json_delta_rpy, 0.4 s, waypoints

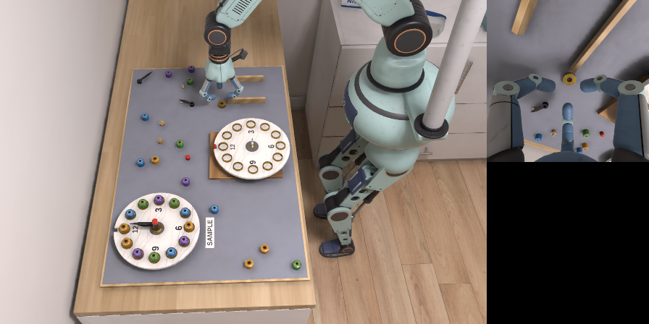R 493 -21 56, 0 0 -100, -11 99 0, 42, tips 0 -29 133, 25 14 133, -25 14 133. Base. Camera 469 1031 1126, -3 -59 -81, -100 4 0

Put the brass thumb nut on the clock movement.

{"arm": {"position": {"x": -1.0, "y": 4.5, "z": -49.5}, "rotation": {"roll": -0.2, "pitch": -0.2, "yaw": 0.0}, "thumb": {"thumb_x": 0.0, "thumb_y": 0.1, "thumb_z": 0.0}, "index": {"index_x": 0.0, "index_y": 0.1, "index_z": -0.1}, "middle": {"middle_x": 0.1, "middle_y": 0.0, "middle_z": 0.1}}}
